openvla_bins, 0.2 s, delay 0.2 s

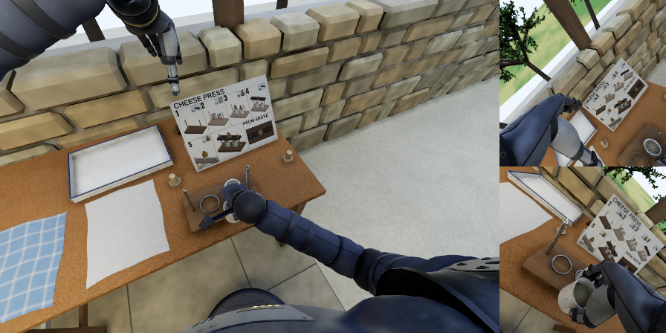R -57 134 675, 1 59 81, -43 -73 53, 52, tips 15 14 124, 22 81 125, 4 81 125, -13 74 122, -27 77 109. L -157 -199 444, 0 59 81, 19 79 -58, 96, tips 15 12 123, 21 -106 124, 4 -106 125, -13 -107 122, -28 -104 102. Base. Camera 755, 0 -59 -81

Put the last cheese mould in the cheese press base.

106 109 145 128 128 128 98 128 128 128 128 128 128 128 128 128 128 128 128 128 128 128 128 128 128 128 128 128 255 128 128 128 128 128 128 128 128 128 128 128 128 128 128 128 128 128 128
